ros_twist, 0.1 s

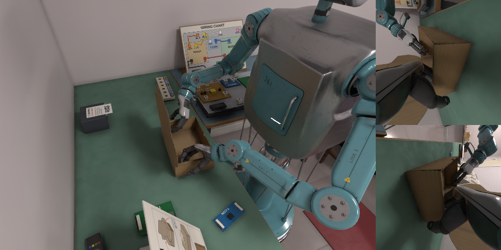R 433 -243 52, 67 -9 -73, 9 100 -3, 40, tips 15 20 124, 21 74 125, 4 75 125. L 461 3 55, 72 0 -69, 3 100 3, 40, tips 16 -19 125, 21 -75 125, 4 -74 125. Base. Camera 662 467 728, -29 -68 -67, -92 39 1

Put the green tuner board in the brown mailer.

right_twist: {linear: {x: -0.050, y: 0.000, z: 0.157}, angular: {x: 0.18, y: 0.82, z: -0.13}}
right_gripper: {position: 0.040}
right_thumb: {thumb_x: 0.000, thumb_y: 0.000, thumb_z: 0.000}
right_index: {index_x: 0.000, index_y: 0.000, index_z: 0.000}
right_middle: {middle_x: 0.000, middle_y: 0.000, middle_z: 0.000}
left_twist: {linear: {x: -0.059, y: -0.013, z: 0.137}, angular: {x: -0.10, y: 0.95, z: -0.11}}
left_gripper: {position: 0.040}
left_thumb: {thumb_x: 0.000, thumb_y: 0.000, thumb_z: 0.000}
left_index: {index_x: 0.000, index_y: 0.000, index_z: 0.000}
left_middle: {middle_x: 0.000, middle_y: 0.000, middle_z: 0.000}
cmd_vel: {linear: {x: 0.000, y: 0.000}, angular: {z: 0.00}}
